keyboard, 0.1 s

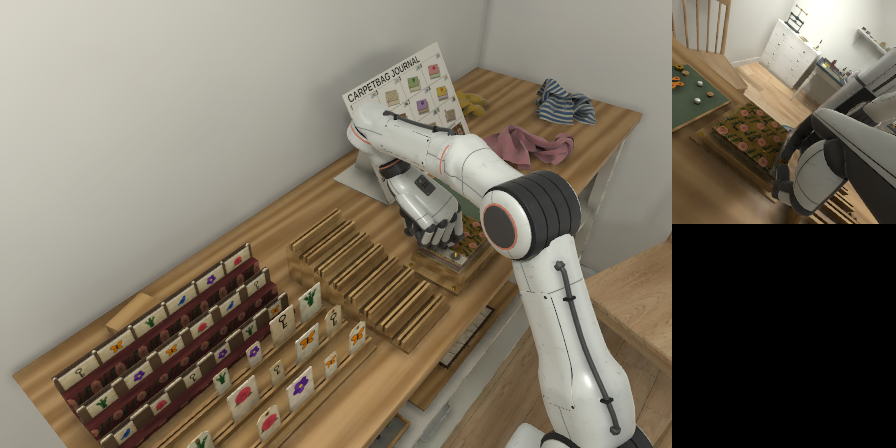R 178 769 832, 1 100 1, 82 0 -58, 0, tips 24 51 154, 26 81 157, 9 64 89, -15 61 79, -31 59 72. Base. Camera 1634, -2 65 76, 100 3 0

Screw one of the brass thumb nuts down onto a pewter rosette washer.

> w1 e11 x1
